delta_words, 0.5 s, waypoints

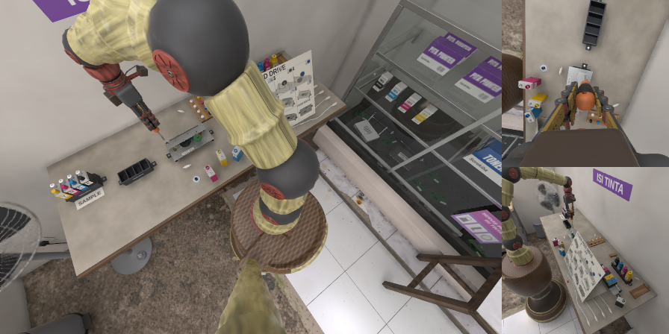R -384 562 428, 0 100 1, -76 0 65, 31. Base. Camera 1653, -1 92 39, 100 1 0

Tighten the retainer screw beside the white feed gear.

R down 2 cw 69 close 9 B500500500
